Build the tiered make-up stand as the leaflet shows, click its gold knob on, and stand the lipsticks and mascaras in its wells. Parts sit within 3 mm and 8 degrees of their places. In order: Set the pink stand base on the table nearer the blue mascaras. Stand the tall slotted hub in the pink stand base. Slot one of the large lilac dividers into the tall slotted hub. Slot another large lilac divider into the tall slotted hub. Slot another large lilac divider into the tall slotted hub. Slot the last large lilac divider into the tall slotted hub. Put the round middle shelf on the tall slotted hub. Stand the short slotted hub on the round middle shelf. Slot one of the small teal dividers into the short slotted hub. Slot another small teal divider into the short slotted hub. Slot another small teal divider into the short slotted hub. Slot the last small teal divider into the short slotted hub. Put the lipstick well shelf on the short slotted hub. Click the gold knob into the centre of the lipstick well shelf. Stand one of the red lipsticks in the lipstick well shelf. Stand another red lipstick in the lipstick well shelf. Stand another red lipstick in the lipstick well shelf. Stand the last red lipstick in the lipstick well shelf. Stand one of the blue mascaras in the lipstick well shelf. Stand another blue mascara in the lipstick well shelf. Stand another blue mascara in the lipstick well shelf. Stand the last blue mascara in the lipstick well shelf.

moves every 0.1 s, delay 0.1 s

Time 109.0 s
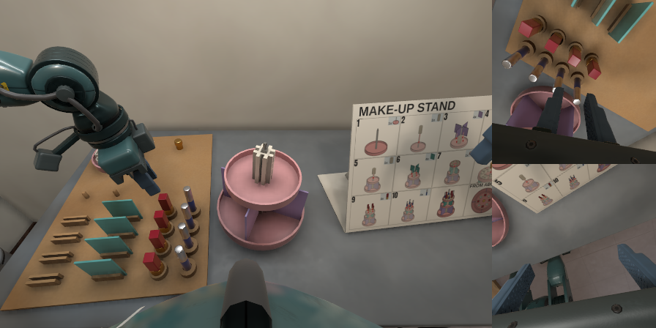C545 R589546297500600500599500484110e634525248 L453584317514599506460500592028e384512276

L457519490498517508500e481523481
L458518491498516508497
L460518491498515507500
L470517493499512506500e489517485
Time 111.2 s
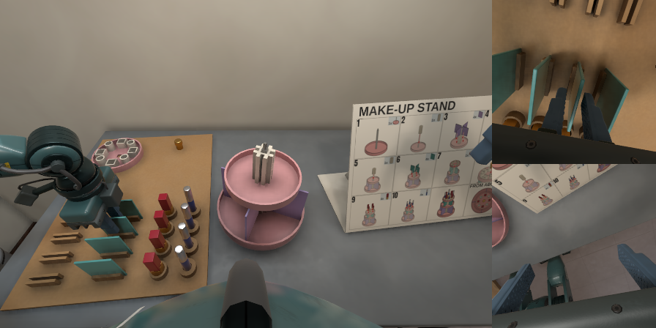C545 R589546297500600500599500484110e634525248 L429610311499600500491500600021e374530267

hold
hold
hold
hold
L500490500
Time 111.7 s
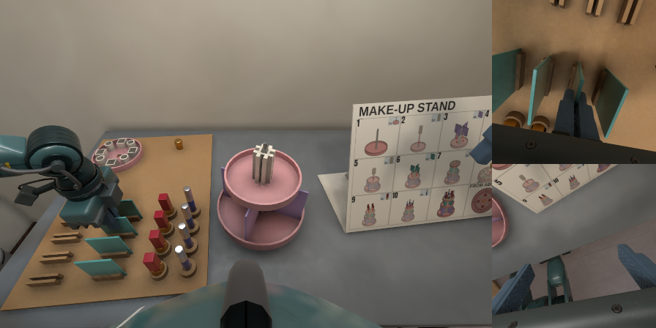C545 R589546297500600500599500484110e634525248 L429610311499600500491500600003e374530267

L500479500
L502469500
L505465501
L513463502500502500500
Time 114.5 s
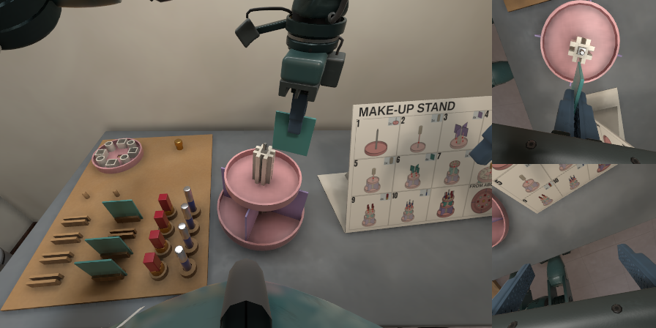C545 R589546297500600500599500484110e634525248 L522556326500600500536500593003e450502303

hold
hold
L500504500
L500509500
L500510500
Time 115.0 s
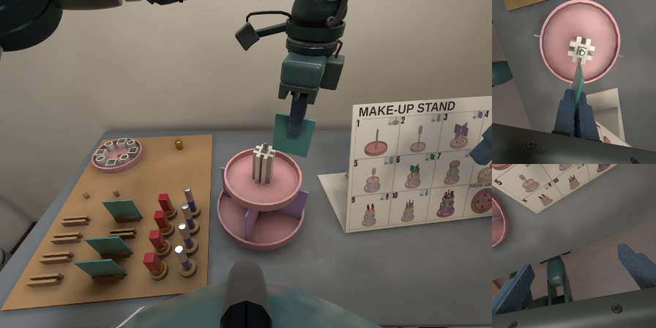C545 R589546297500600500599500484110e634525248 L522557326500600500536500593003e450503303

L500509500
L500510500
L499514500
L499522500
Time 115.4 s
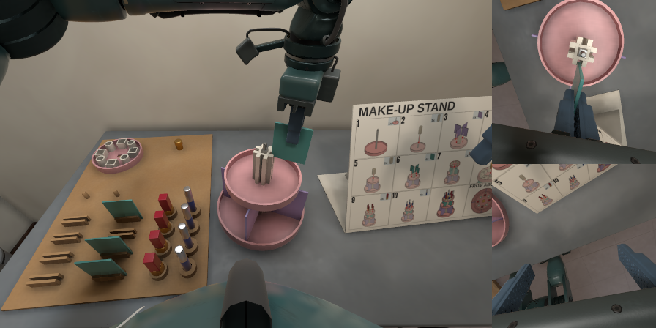C545 R589546297500600500599500484110e634525248 L522562326500600500536500593003e450504304

L498528501
L498527501
L499522500
L500518500
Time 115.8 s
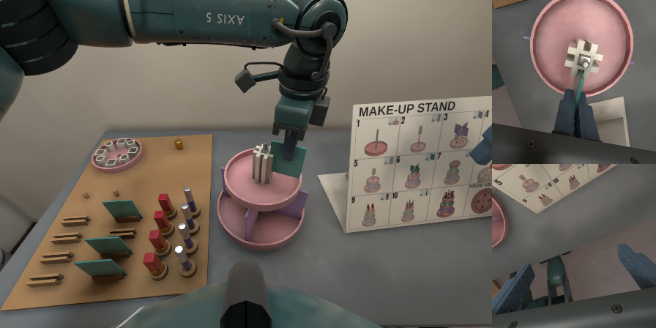C545 R589546297500600500599500484110e634525248 L521572326500600500536501593003e449509306

L500516500
L500512500
L500508500
L500504500
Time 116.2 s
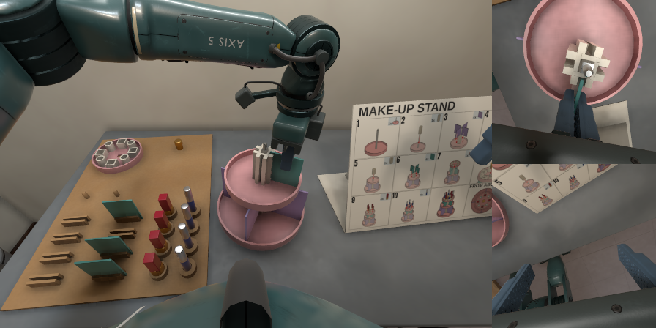C545 R589546297500600500599500484110e634525248 L521578326500600500536500593003e449512307

hold
hold
L500500500
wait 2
L500500500500500500518
hold
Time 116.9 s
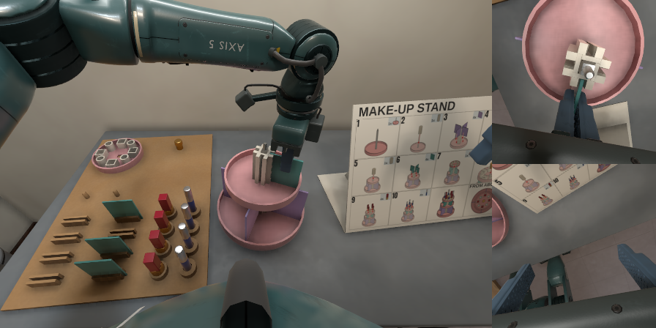C545 R589546297500600500599500484110e634525248 L521579326500600500536500593004e449513307

hold
hold
L500494500
L500484500
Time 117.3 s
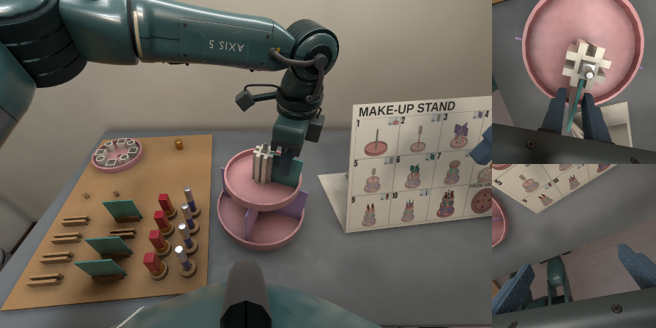C545 R589546297500600500599500484110e634525248 L521579326500600500536500593021e449513307

L498471500
L494461500500499501500
L483464499500497501500
L467477499500495500500e468483492
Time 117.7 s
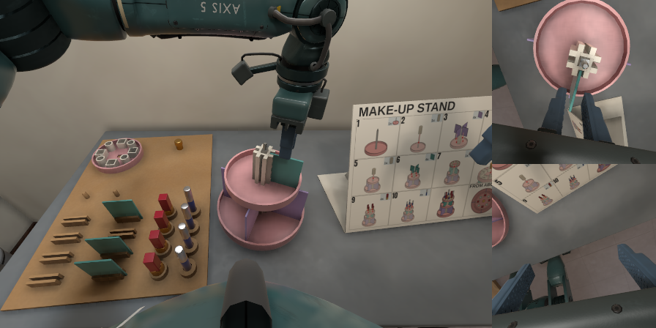C545 R589546297500600500599500484110e634525248 L519566326499600500535500594021e448508305

L453494498500494500500
L447505498500493500500
L445511498500492500500
L445513498500492500500
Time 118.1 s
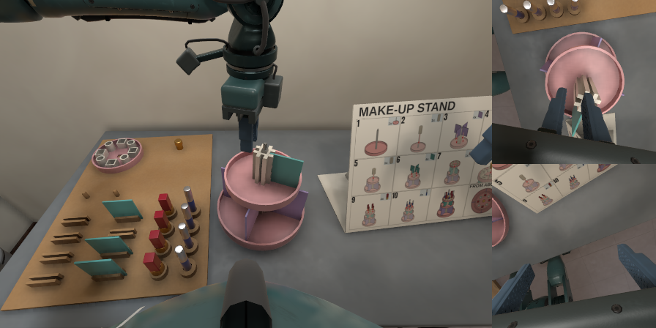C545 R589546297500600500599500484110e634525248 L499564325500600500526500596021e431503302

L444514498500492500500
L444514498500492501500e453508482
L444513498499492501500e455508478
L445512498499493501500e457510476
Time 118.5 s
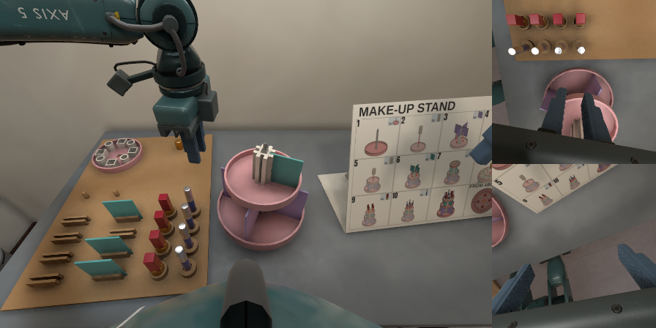C545 R589546297500600500599500484110e634525248 L475570324500600501515499599021e409507296

L445512498500493500500e458513473
L445513499500492500500e460514471
L445513498500492501500
L445513498500492501500
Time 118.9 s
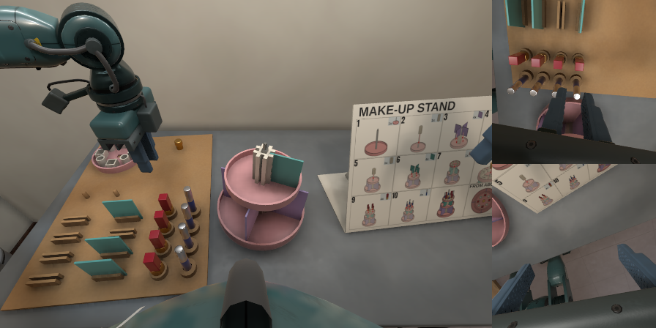C545 R589546297500600500599500484110e634525248 L452575324500600500503500600021e391512284

L449518498500493500500
L454525499500494500500
L465531499500495501500
L479535500500497501500
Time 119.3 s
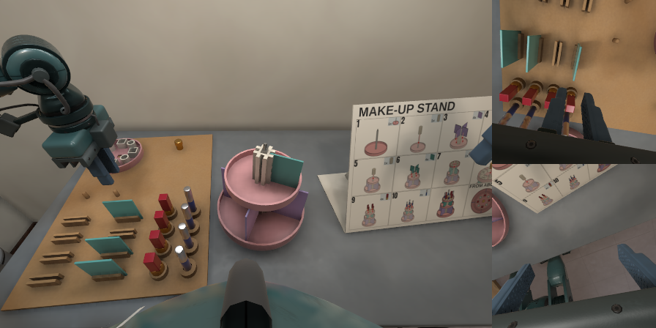C545 R589546297500600500599500484110e634525248 L433582323500600500494500600021e378521272

L489534500e497510498
L495526500e500505501
L499516500
hold
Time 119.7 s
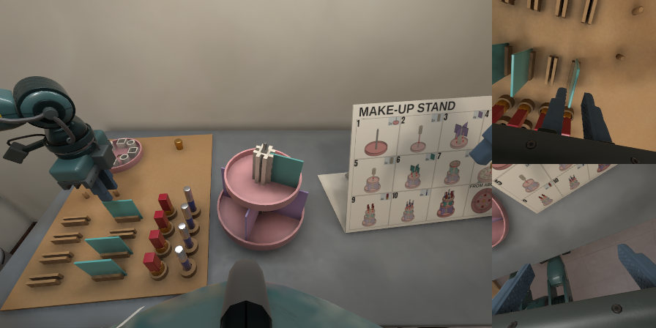C545 R589546297500600500599500484110e634525248 L427597322499600500492500600021e376525269

L500501500
hold
L500500500
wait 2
L501508500500499500500
L501516500
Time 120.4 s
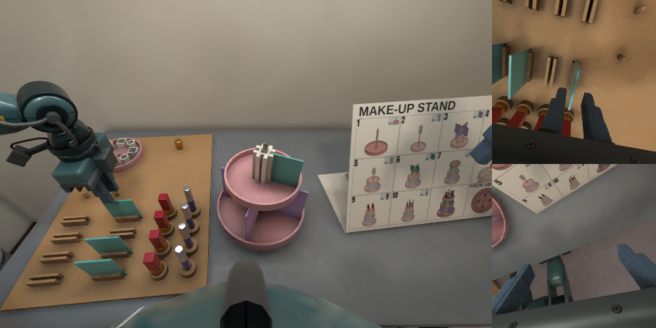C545 R589546297500600500599500484110e634525248 L427597322499600500492500600021e376526270

L501522500
L500524501
L500520500
L500513500
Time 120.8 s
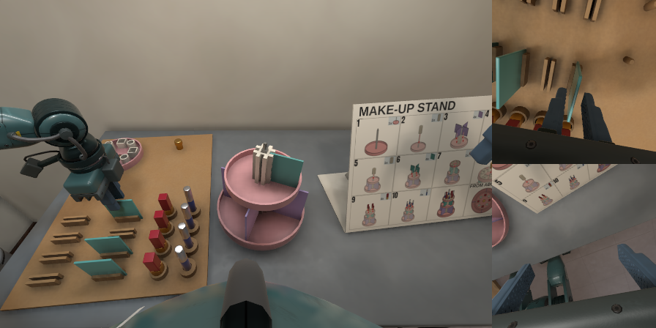C545 R589546297500600500599500484110e634525248 L427606322499600500491500600021e377529272

L500507500
hold
hold
L501499500500500500479
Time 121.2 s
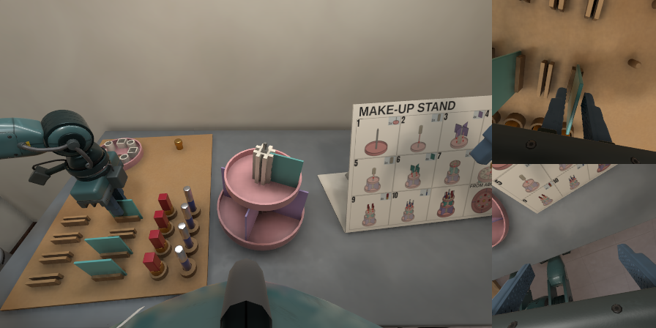C545 R589546297500600500599500484110e634525248 L427610322499600500491500600021e377530273

hold
L500500500
hold
hold
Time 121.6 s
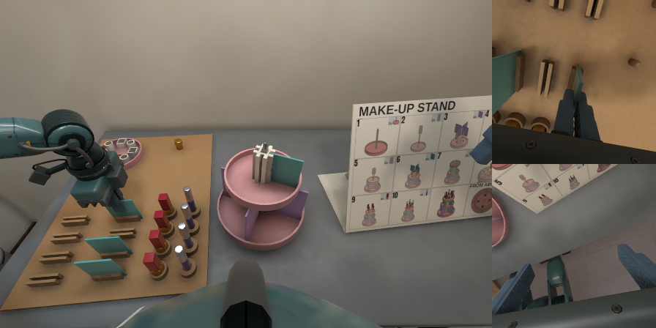C545 R589546297500600500599500484110e634525248 L427609322499600500491500600004e377530273

hold
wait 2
L500490500
L500480500
L502470500e499487495
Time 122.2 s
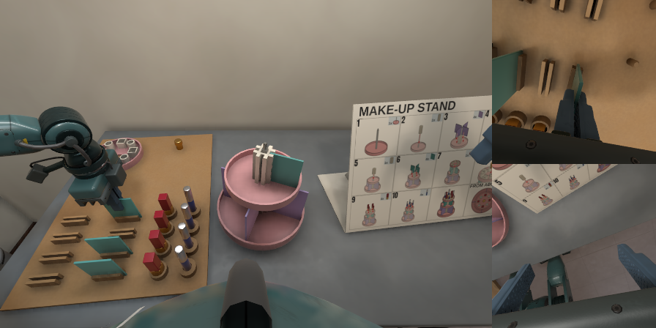C545 R589546297500600500599500484110e634525248 L427608322499600500491500600003e377529272

L505465501500501500500
L512461502500502500500
L521462503499504500500
L532466505499506500500
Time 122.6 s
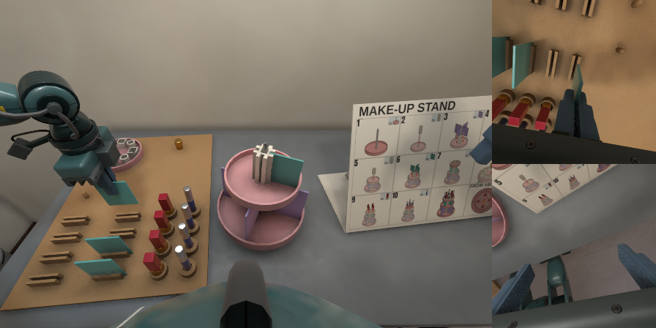C545 R589546297500600500599500484110e634525248 L431592323500600501493499600003e377524271

L540471507500508500500
L544473508500508500500
L546475508500508500500e530479527
L546476508500509500500
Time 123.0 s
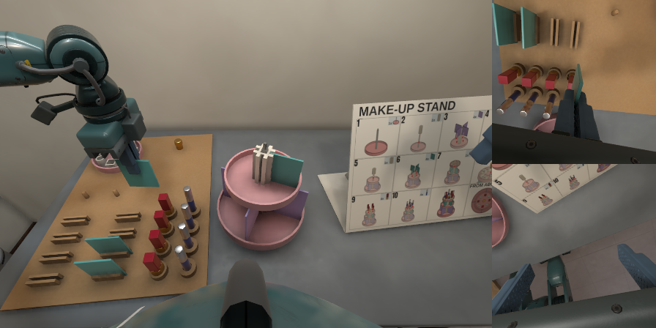C545 R589546297500600500599500484110e634525248 L448579326499600500504500600003e386517281

L546475508500509500500
L546475508500509499500
L547475508500509499500
L546475508500508500500e540485518
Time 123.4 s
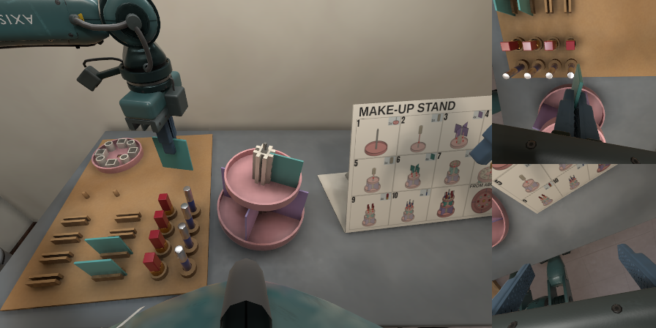C545 R589546297500600500599499484110e634525248 L465570329499600500516500599003e400509292

L547475508500508500500e542485516
L546475508500509500500e542487513
L544476508500509499500
L536481507500507500500
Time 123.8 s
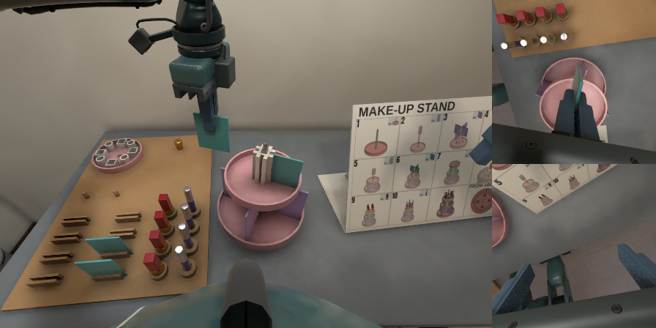C545 R589546297500600500599500484110e634525248 L487558333499600499530501595003e418504299

L529487505500505500500
L518498503501503500500
L509506502
L503507501500501499500
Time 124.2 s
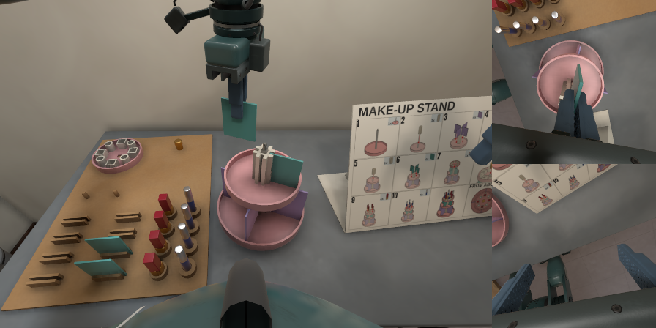C545 R589546297500600500599500484110e634525248 L498554335499600500536500593003e431502302

hold
hold
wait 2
L500505500
L500509499500500501500
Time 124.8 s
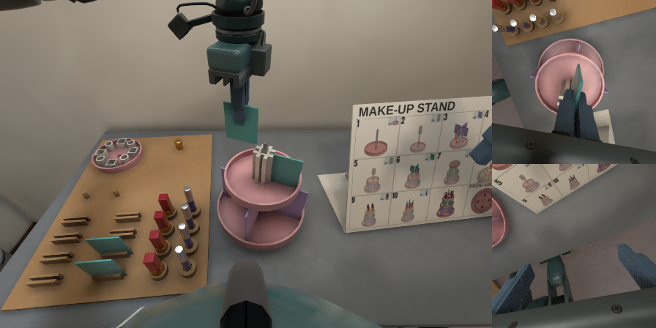C545 R589546297500600500599500484110e634525248 L498556335500600500537500593003e431503302

L500510499
L501509500
L501511500
L501514500
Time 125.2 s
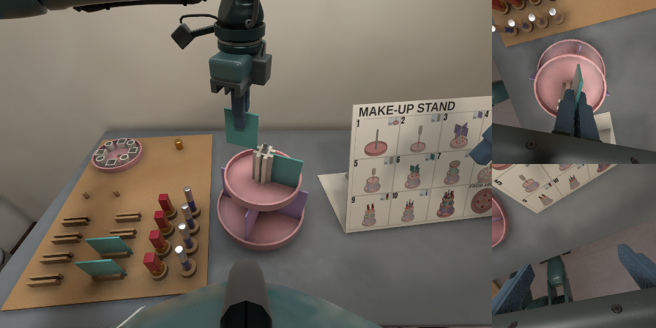C545 R589546297500600500599500484110e634525248 L498559335499600500537501593003e431505303

L501521500
L501528499
L501528499
L501523500e500507503
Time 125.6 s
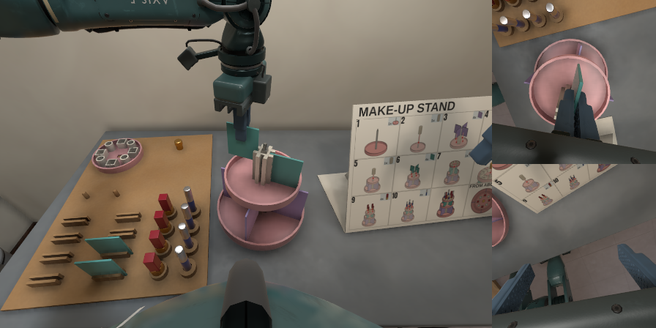C545 R589546297500600500599500484110e634525248 L499568335499600500537501593003e431508305

L500518500
L501515500
L500512500
L500509500
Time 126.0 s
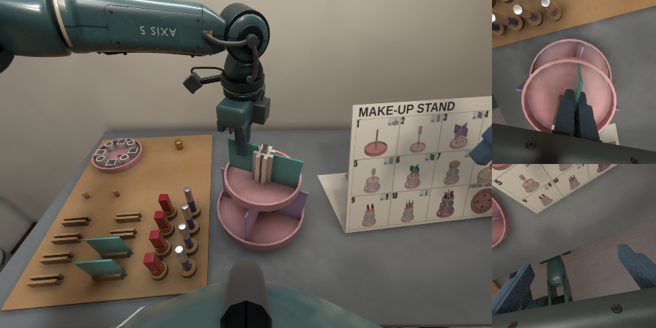C545 R589547297500600500599500484110e634525248 L499577335499600500537501593003e431512306

hold
L500501500
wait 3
L500500500500500500518
hold
hold
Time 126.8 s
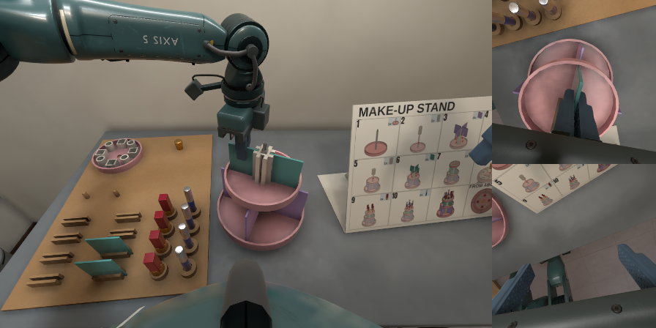C545 R589547297500600500599500484110e634525248 L499579335499600500537501593003e431513306

hold
hold
hold
hold
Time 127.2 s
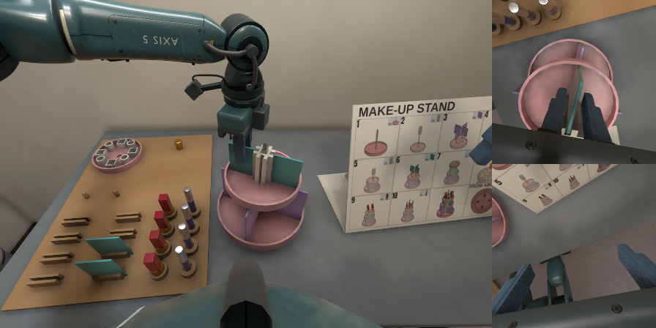C545 R589547297500600500599500484110e634525248 L499579335499600500537501593021e431513306

hold
L500494500
L500484500
L498475499501499500500
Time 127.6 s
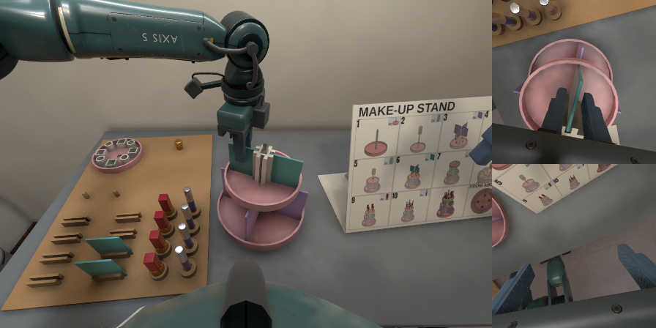C545 R589547297500600500599500484110e634525248 L499577335499600499537501593021e431512306

L493471496501498500500
L482479491500496500500
L468495485500494500500
L457509480499492500500e457497484
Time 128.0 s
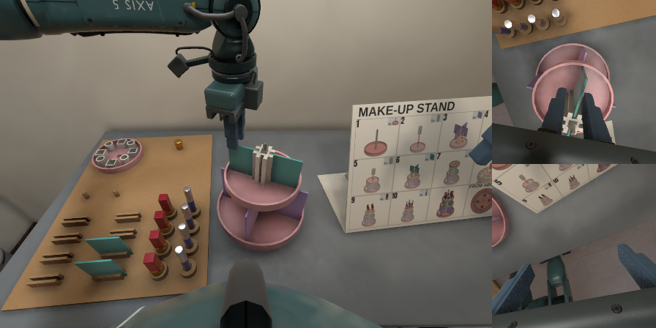C545 R589547297500600500599500484110e634525248 L494568332499600501533500595021e427507303

L453514477499491500500
L452516475500491500500
L452516476500491500500
L451517476499491500500
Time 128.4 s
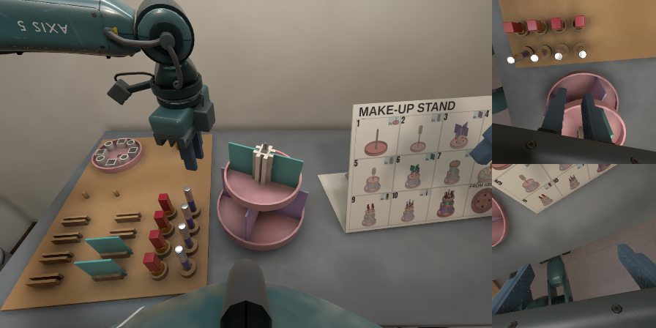C545 R589546297500600500599500484110e634525248 L474574322500600500520500598021e408508296

L451516476499491500500
L451516476500491501500e458513465
L452516476500491501500e460515461
L452516476500490500500e462520456
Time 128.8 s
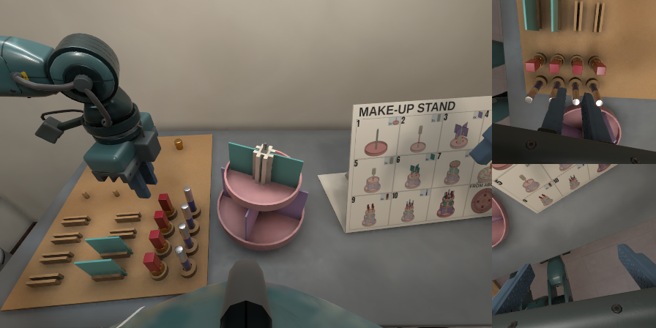C545 R589546297500600500599500484110e634525248 L456580313500600500509500600021e388513282

L451517476500490500500
L456520479500492501500
L466526484499494501500
L477528490499496501500
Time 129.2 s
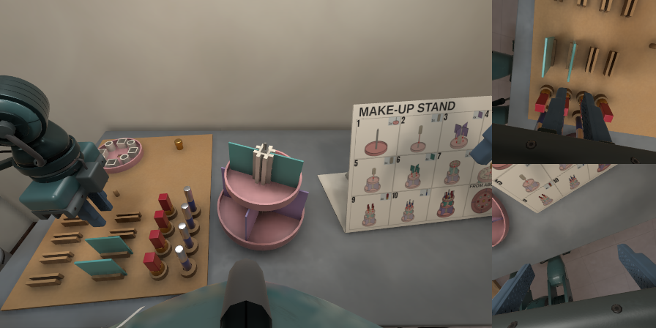C545 R589546297500600500599500484110e634525248 L436587303500600501495499600021e373524262

L489525495
L497517498
L500507500
hold
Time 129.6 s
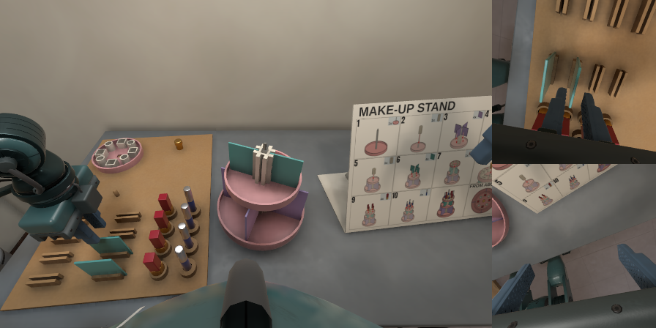C545 R589546297500600500599500484110e634525248 L430598300499600500492500600021e370530257

hold
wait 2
L500508500
L500516500500499499500
L500523500
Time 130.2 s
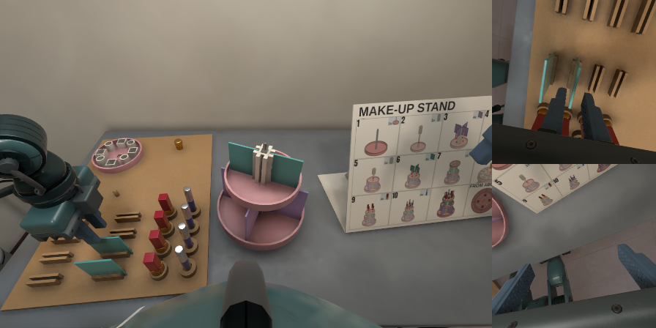C545 R589546297500600500599500484110e634525248 L430599300499600500492500600021e370530257

L500524501
L501520500
L501514500
L500506500
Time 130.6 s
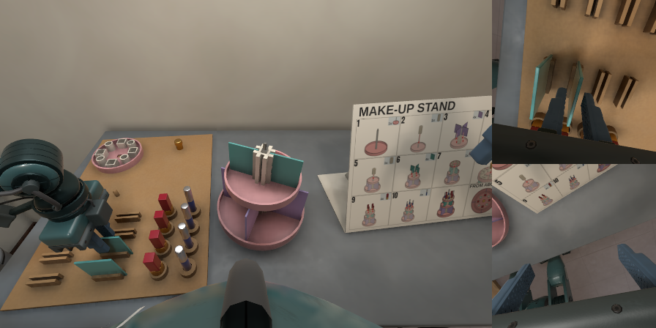C545 R589546297500600500599500484110e634525248 L430608300500600500491500600021e371532259

hold
L500500500
L500500500500500500479
hold
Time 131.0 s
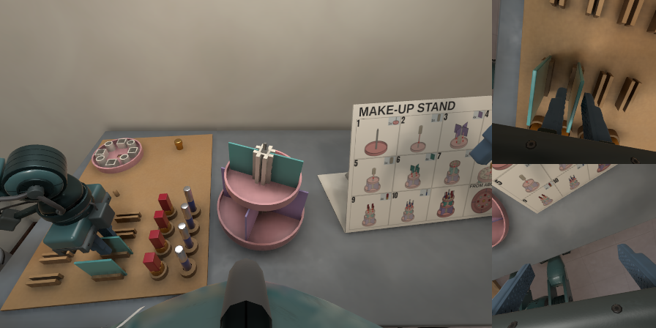C545 R589546297500600500599500484110e634525248 L430610300500600500491500600021e371533259

hold
hold
hold
hold
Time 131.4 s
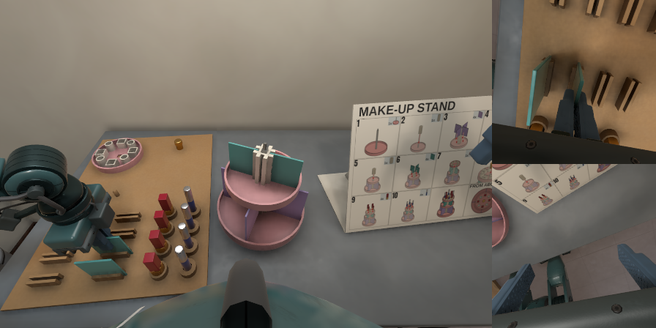C545 R589546297500600500599500484110e634525248 L430610300500600500491500600004e371533259

L500490500
L500479500
L500470500
L501465500
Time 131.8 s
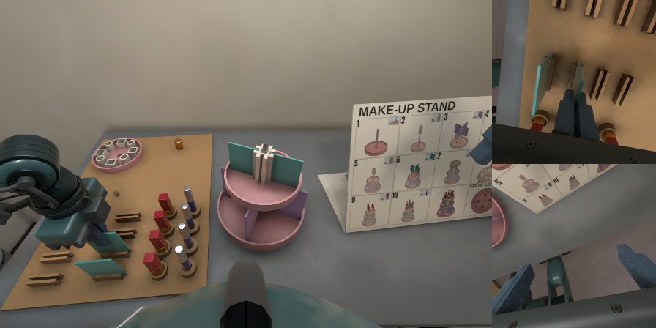C545 R589546297500600500599500484110e634525248 L430604300500600500491500600003e370532258

L503462501
L505460502500498500500
L509460504500496500500
L514461507500495500500
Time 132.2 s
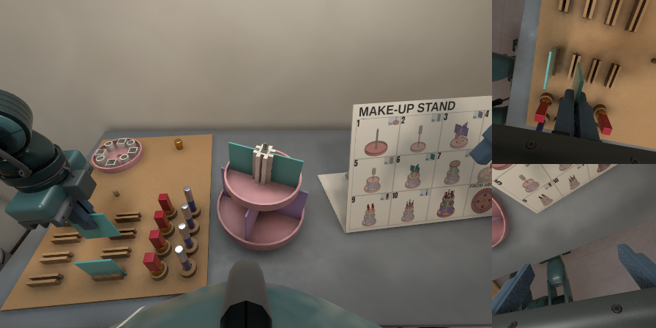C545 R589546297500600500599500484110e634525248 L431587301500600500489500599003e370529257

L522463511499492500500
L529466514499489500500e520469530
L536472518500487500500
L541477520500485500500
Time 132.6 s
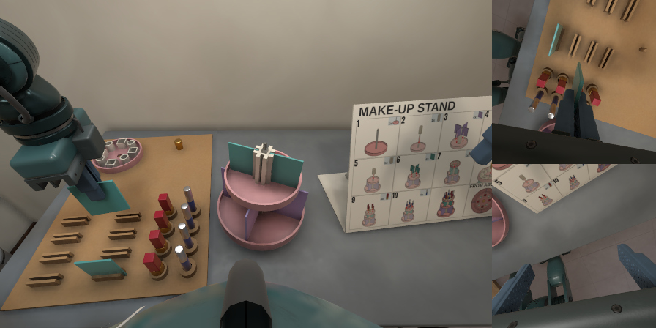C545 R589546297500600500599500484110e634525248 L442572306500600500476500597003e376519266

L545482522500483500500
L546484524500482500500
L547485523501483500500
L548484523501482499500e544478527
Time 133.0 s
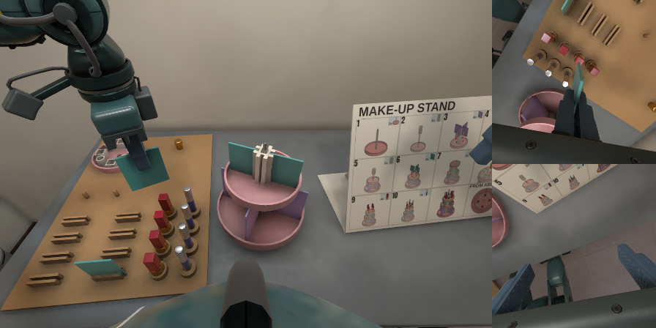C545 R589546297500600500599499484110e634525248 L460564315499600499452500588003e391508282

L547484523501482499500e546480523
L547484524500482500500e547484521
L547485524500483500500e549488519
L546485523500483499500
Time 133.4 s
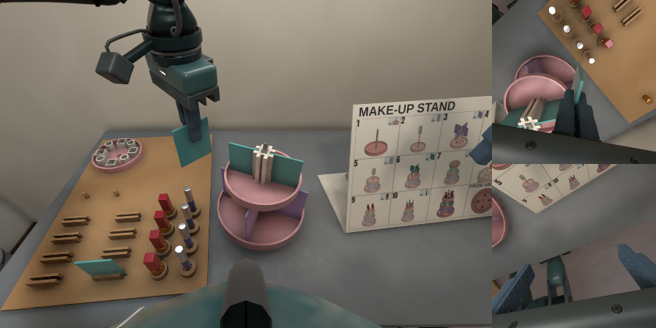C545 R589546297500600500599499484110e634525248 L481558325499600499431500572003e411500293

L546484523501482499500
L547484523501482500500
L545485523501483500500
L542488522500484500500
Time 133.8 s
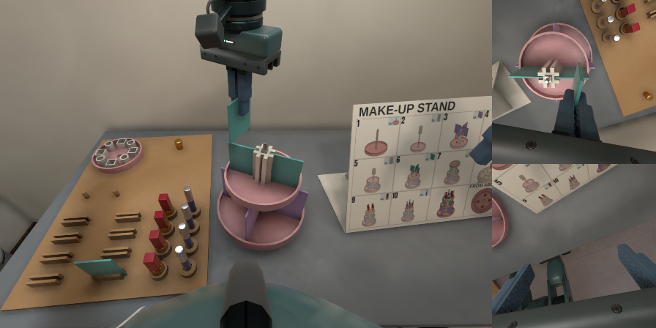C545 R589546297500600500599499484110e634525248 L501551335499600499415500552003e432497299

L534499517500487500500
L525511512501491500500
L512517508501495500500
L504517504
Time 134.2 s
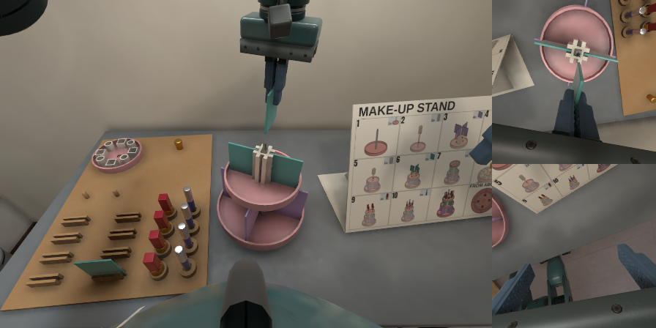C545 R589546297500600500599500484110e634525248 L514552342499600500407499537003e450499301

L500511501
hold
hold
hold
hold
